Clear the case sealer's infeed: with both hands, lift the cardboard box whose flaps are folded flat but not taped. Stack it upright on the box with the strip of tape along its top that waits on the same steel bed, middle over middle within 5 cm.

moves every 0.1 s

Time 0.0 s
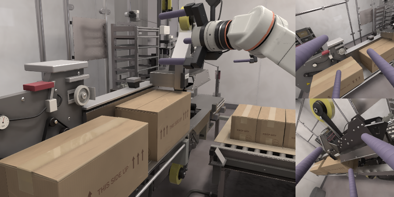C514 R628528653401507508507487599116e744559573 L515510435433507574574506567116e605547313

R501499499500500500490 L501499499500500500490
R500498497499501501500 L500500499
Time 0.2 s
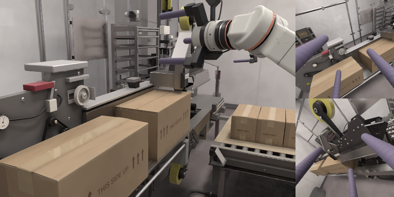C514 R628528653401507509508488599114e744559573 L515510435433507574574506567106e605547313

R499498496498502504481 L499501500500500498482
R498498494497504506500 L498503502500500497500
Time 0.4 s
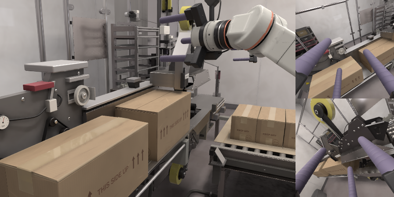C514 R628528653401503510510489599097e744561572 L515510435433508574574504567097e605547313

R498499492496505508491 L498505504500500496491
R497500490495507510500 L497507506500500494500
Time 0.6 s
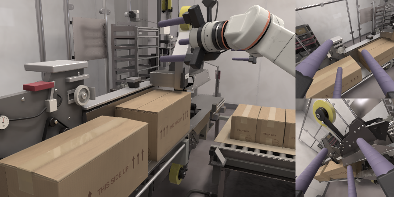C514 R627528651401498515515494599088e745565570 L514512436434511574575502567088e603545313

R496500489493509512490 L496508508500499493490
R495500488493510512500 L495509510500499492500
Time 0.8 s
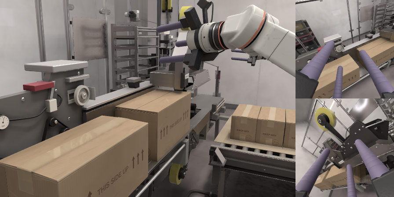C514 R626528649403490523523501597078e745570565 L513514439434515574574497567078e601542313

R494502487493510511491 L494510512500499492491
R494504487492511510500 L494513514501498490500
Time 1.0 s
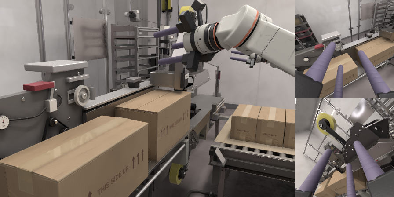C514 R624529646406483531530509595069e746575561 L511516442434519573573492568069e598539314

R493508487492512509500 L494515516501497488500
R495508489494510506490 L495513514500497490491
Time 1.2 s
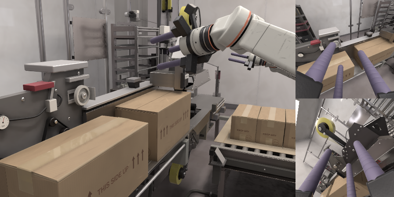C514 R622532643412480542539517590059e751574556 L509521446435526571570484570060e592531316

R498505494497507502500 L497509509500498493500
R499503496499504500500 L499505506500499496500
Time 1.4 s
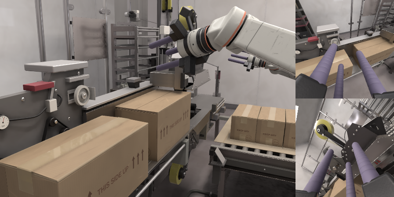C514 R622533642413480545541518589059e753571557 L509522448435528571569482570060e591530317

R498502496500502500500 L499504504500499497500
R498502496499502500500 L498505504501499497500
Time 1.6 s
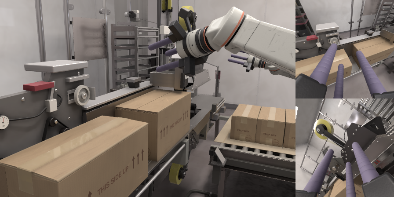C514 R621533642413480546543519588059e755567557 L508523449435529570568480571060e589528317

R499502496499502500500 L498505505501499496500
R500501496500503499500e511465507 L499504504500499496500
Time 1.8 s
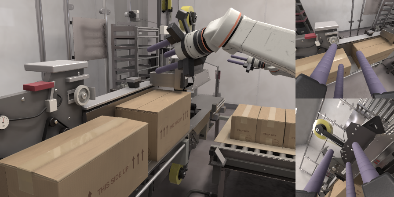C514 R621534641414481548544519587059e757562558 L508524450436531570567478571060e588527318

R499502497500503499500e511457510 L499504504500499497500
R496504495499502500500e508457511 L499505504500499497500
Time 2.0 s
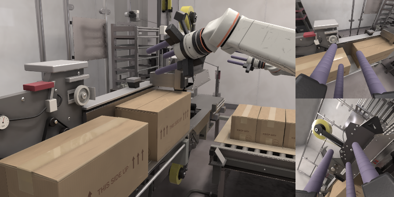C514 R620535640415482550546519587059e760553560 L507525451436533570566476572060e587525319

R494508494498503499491e501463512 L498508508501498495490
R492512494499504495500e498466512 L496512513502496492500
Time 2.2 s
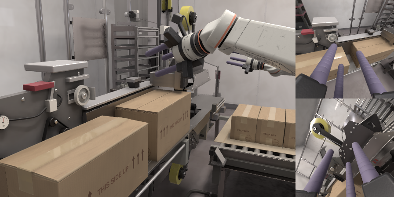C514 R619537639416484552549520585055e760544562 L506528454436535569563472573059e585523320

R491516494500505493482 L495515516501496490481
R490520493501504491500 L494518519502495488500
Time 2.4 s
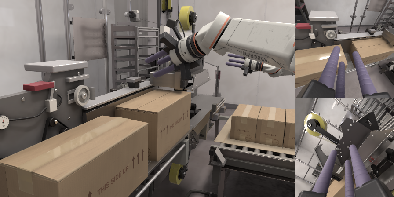C514 R616541638417489555553516583041e760537565 L505531458437540567558466574041e581518323

R488525492502503488500 L494522522503493486500
R486528491504501487500 L494524523504492486500
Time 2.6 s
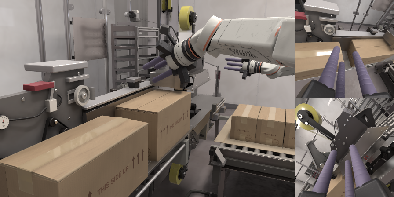C514 R613547636417496556555509583041e758531568 L503537463438545564549458577041e576512328

R484530491506499487500 L494525524504492486500
R483531490508496488500 L494524525504492486500
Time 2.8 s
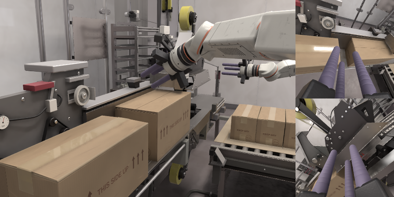C514 R609554634416501554554499584041e754528571 L502543469439550562539451578041e571507334

R482532489509494490500 L495524525505491486500
R481535488508492492500 L496524525506491487500
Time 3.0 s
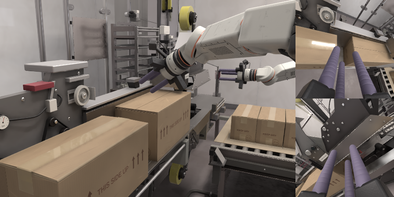C514 R605562632414504550550489586041e751528575 L500549475441554560528444578041e565503341

R478536486507489494500 L496524525506491487500
R477535484505488496500 L496522523505491488500
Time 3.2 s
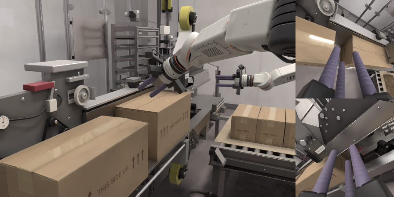C514 R599571629410505542541483590041e747530578 L499554481442558558516439577041e561501348

R478534485503488498500 L496520520505491490500e483499527
R478533485501488500500 L497519518505492491500e485502525
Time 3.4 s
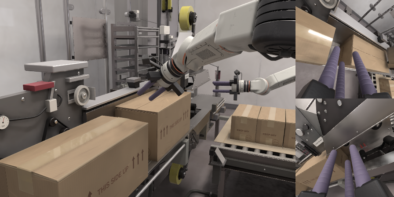C514 R594579626406505534533481593041e741531582 L498559486443560556506435576041e557500354

R476534483498487501500 L497518518505492491500e486503525
R475535481496485501500 L497517518505492491500
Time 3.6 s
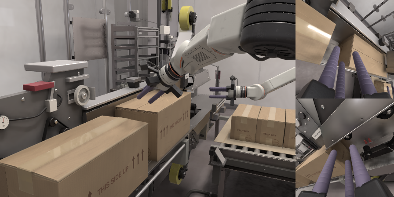C514 R588587623403505524523484596041e734531587 L497563490444562555496432574041e554501360

R474535481494485501500 L497517517505492492500
R475534481492486502500 L498515516505493493500
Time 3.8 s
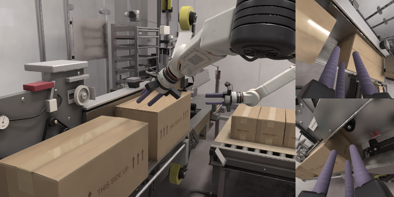C514 R582595619401504512512489599041e725532592 L497567494445564553488430571041e552501365

R479528483491488502500 L499512512504494494500
R484521486492491502500 L499508508503495495500
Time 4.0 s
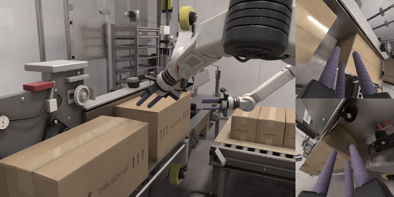C514 R578601616400503504503496600041e715533595 L496570497445565553481429568041e550502369

R489513490494494502500e476508505 L500505505502496497500
R493509493496496501500e483508503 L500503502502498498500
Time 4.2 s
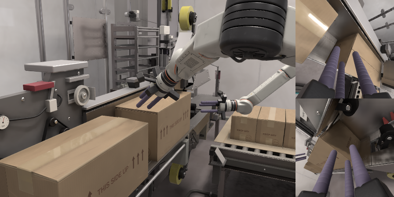C514 R576604614400502499499500600041e709535596 L496571499445566552478429567041e549502372

R498504497498498500500 L501501500
L501499499500500500500
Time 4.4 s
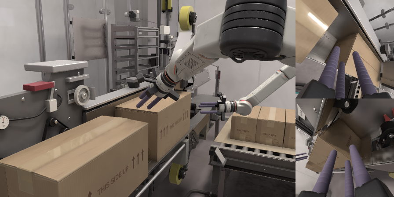C514 R575605614400502498498501600041e708535597 L496571499446566552477428566041e549502372

L501499499
hold
hold
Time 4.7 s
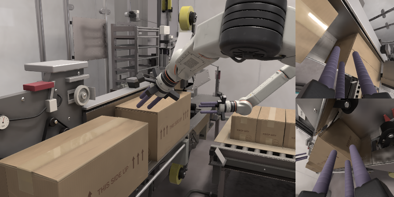C514 R575605614400502498498501600041e708535597 L496571499446566552477429566041e549502372

hold
R500498498 L501499497
R500497497 L501498497
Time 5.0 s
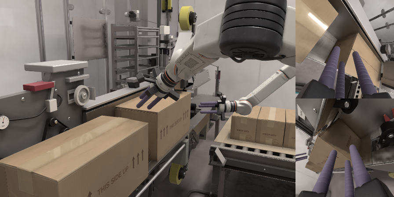C514 R575605614400502498498501600041e708535597 L496571499446566552477429566041e549502372

hold
hold
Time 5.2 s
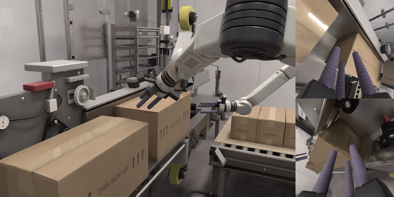C514 R575604613400502498498501600041e708535596 L496571498446566552477429566041e549502372

R500499499 L500500499
R494499500 L497504502
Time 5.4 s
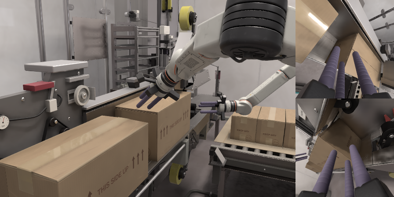C514 R575605613400502498498501600041e708535596 L496571499446566552478429566041e549502372

R486498502 L494509505
R477498504 L491515509
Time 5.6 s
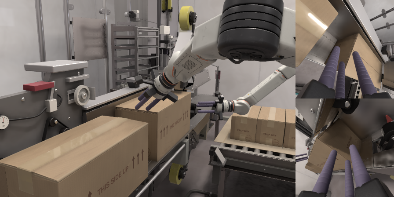C514 R571604614400502498498501600041e705536597 L494574500446566552477429566041e548503374

R470499506 L488519512
R463499508 L485523514e491516521
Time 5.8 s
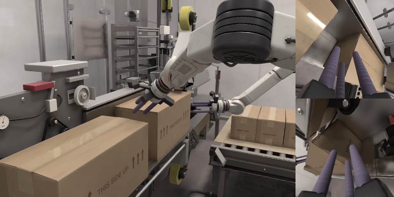C514 R561605617400502498498501600041e695537598 L490581505446566552477429567041e546507380

R459498509 L485526515
R458498510 L486526513
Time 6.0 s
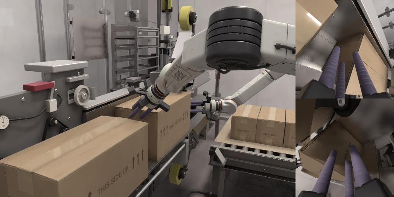C514 R553605619400501497497501600041e690538598 L487586508446566552477429567041e545508383

R461498510 L488523511
R468497508 L492519508
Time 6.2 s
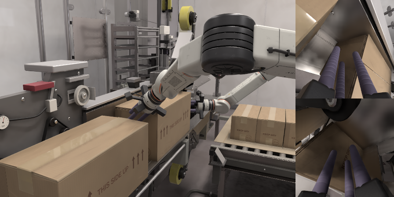C514 R545605621400501497497501600041e682539598 L485591510446566552477429567041e544511387

R475497506 L495514505
R482498500 L499508505
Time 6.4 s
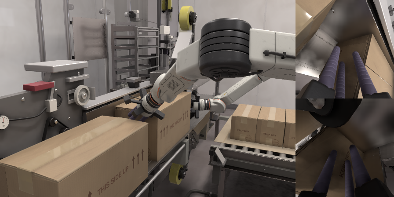C514 R540604623400501498498501600041e676540597 L484594512446566552477429566041e543513390

R488498493 L503504507
R493498490 L505500508
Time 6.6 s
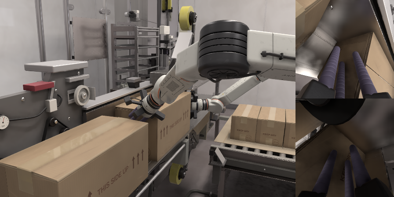C514 R537604621400502498498501600041e674541597 L484595513446566552477429566041e543514392

R495499489 L505498508
R496499488 L507498511e499505510
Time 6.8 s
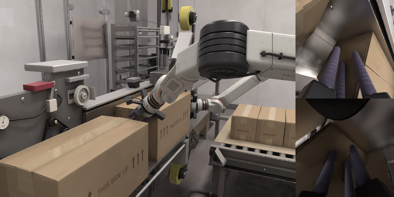C514 R537604620400502499499501600041e674541597 L484594514445566551477429566040e543514393

R494499485 L508499513
L508499513
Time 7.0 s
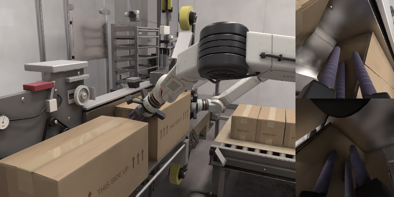C514 R537604620400502501501501600040e674541597 L484594514444566550476429567040e543515393

hold
R494499486
hold
L509499512
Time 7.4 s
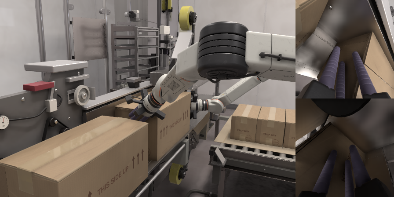C514 R537604620400502501501501600040e674541597 L484594514444566550476429567040e543515394

R493496485 L509496513
R493493484 L510493514
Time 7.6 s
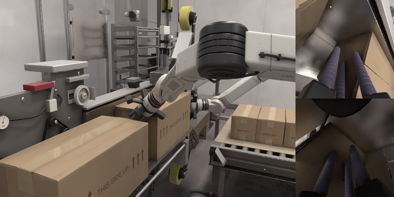C514 R537604620400502501501501600040e675541597 L484594514444566550476430567040e543515394

R492490482 L511489515
R492487480 L514487516
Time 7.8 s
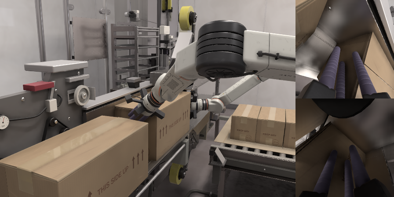C514 R537604620400503501501501600038e676540597 L484594515443567549476430568040e543514394

R496487477500496501500 L517487513
R501487472 L520488509504505498500
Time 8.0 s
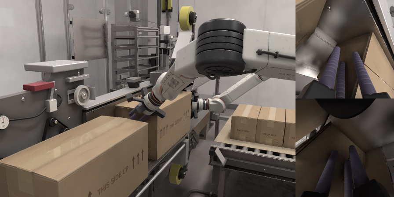C514 R539604619400503501501502600036e677540597 L485593515444567548476431568040e543513394

R507487467501494502500 L523489505505506498500
R512488463501494502500 L525490502505507499500
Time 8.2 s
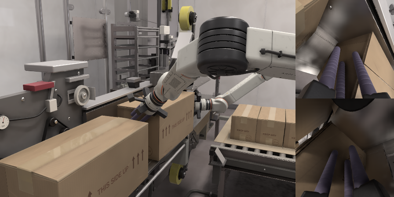C514 R543603616400503500500502600036e681539598 L487593513445567550478431569040e543512392

R519489459501494502500 L529492499505508498500
R524490456501493502500 L531492497505509498500
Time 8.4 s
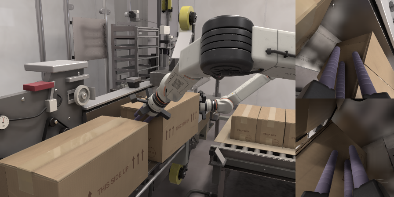C514 R550603610400504498498502600036e687538598 L491593509447567552480430569040e544512387

R528490454501492502500 L533492495505509498500e503503478
R529490453501492503500 L534492494505509498500e503506479
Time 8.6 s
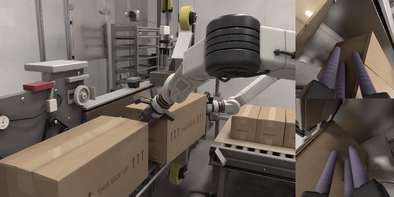C514 R558603604400504495495503600036e695537598 L496593505450567555483430570040e545512381

R529489452501492503500 L533492493505509498500
R528488452501492502500 L532491492505509498500
